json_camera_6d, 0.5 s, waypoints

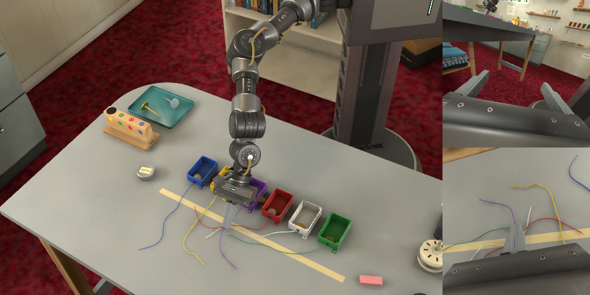R 16 211 1415, -23 95 21, -87 -30 39, 0. L 783 50 1661, -98 9 20, 8 -72 69, 110. Camera 2062, -8 -67 -73
{"right": {"position": [0.016, 0.211, 1.415], "rotation": [-0.436, 0.096, -0.895, -0.871, -0.296, 0.393], "gripper": 0.000}, "left": {"position": [0.783, 0.050, 1.661], "rotation": [-0.206, -0.690, -0.694, 0.076, -0.718, 0.692], "gripper": 0.110}}

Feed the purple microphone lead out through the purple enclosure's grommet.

{"right": {"position": [0.010, 0.218, 1.406], "rotation": [-0.426, 0.061, -0.903, -0.871, -0.297, 0.391], "gripper": 0.000}, "left": {"position": [0.782, 0.050, 1.661], "rotation": [-0.206, -0.690, -0.694, 0.076, -0.718, 0.692], "gripper": 0.110}}
